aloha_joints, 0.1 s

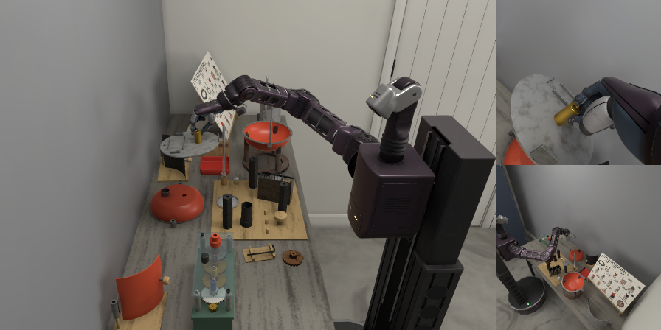R joints 99 67 -73 102 71 -66 30, 564 -295 350, 31 2 -95, 95 11 31, 6, tips 13 31 103, 20 57 107, 5 42 104, -9 36 47, -18 35 42. Torso joints 620. Base. Camera 493 937 983, -6 -85 -52, -100 6 3
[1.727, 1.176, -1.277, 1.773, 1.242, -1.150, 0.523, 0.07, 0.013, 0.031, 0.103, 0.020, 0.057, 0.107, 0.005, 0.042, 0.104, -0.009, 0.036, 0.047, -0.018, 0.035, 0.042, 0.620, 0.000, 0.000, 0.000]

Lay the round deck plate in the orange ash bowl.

[1.746, 1.274, -1.225, 1.706, 1.381, -1.150, 0.317, 0.01, 0.018, 0.056, 0.091, 0.016, 0.026, 0.094, 0.006, 0.044, 0.105, -0.009, 0.036, 0.047, -0.018, 0.035, 0.043, 0.620, 0.000, 0.000, 0.000]
